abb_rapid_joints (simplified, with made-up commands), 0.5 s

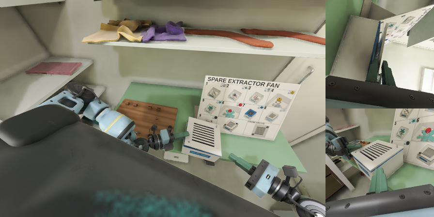R joints -2 29 1 125 -94 54 -56, 368 -167 956, 47 84 -26, 87 -49 0, 0. L joints 83 43 -124 124 -62 -51 -150, 384 35 961, 64 -77 -6, 1 -7 100, 11. Torso joints 495. Base. Camera 115 32 1418, 61 27 -74, 41 -91 0
T_ROB_R: MoveAbsJ [-2.2,28.9,0.8,125.5,-94.0,54.0,-56.1], v10, fine, tool0;
T_ROB_R: g_MoveTo 0.0;
T_ROB_L: MoveAbsJ [82.8,42.8,-124.1,124.5,-62.3,-50.6,-150.0], v10, fine, tool0;
T_ROB_L: g_MoveTo 11.0;
Set_torso [495.3];
Set_base [0.0,0.0,0.0];

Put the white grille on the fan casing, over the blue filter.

T_ROB_L: MoveAbsJ [82.4,45.2,-124.9,126.0,-64.5,-50.5,-149.7], v20, fine, tool0;
T_ROB_L: g_MoveTo 10.9;
Set_base [0.2,0.0,0.0];
